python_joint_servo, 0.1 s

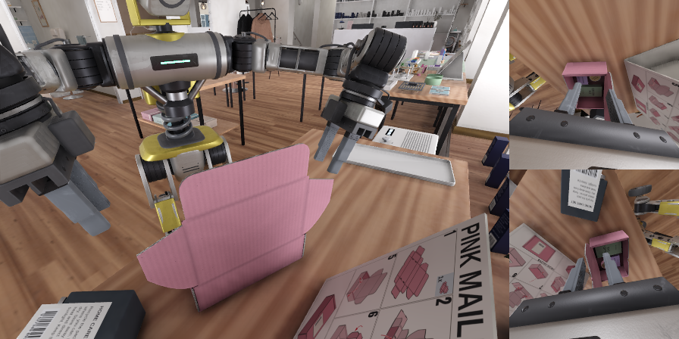R joints 91 42 -75 81 -82 99 -48, 507 -200 1044, -2 21 -98, -100 0 2, 33. L joints 81 47 -71 87 -79 90 -64, 489 191 994, -4 -37 -93, 97 -25 5, 47. Torso joints 405. Base. Camera 787 -127 1231, -76 39 -52, 47 88 -3
right.servo_j([1.590, 0.725, -1.301, 1.421, -1.425, 1.728, -0.836])
right.gripper.move(0.033)
left.servo_j([1.411, 0.822, -1.239, 1.526, -1.375, 1.572, -1.123])
left.gripper.move(0.047)
torso.move(0.405)
base.move(0.000, 0.000, 0.000)

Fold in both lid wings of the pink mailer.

right.servo_j([1.577, 0.629, -1.337, 1.354, -1.477, 1.706, -0.832])
left.servo_j([1.412, 0.790, -1.229, 1.411, -1.359, 1.556, -1.046])
left.gripper.move(0.035)
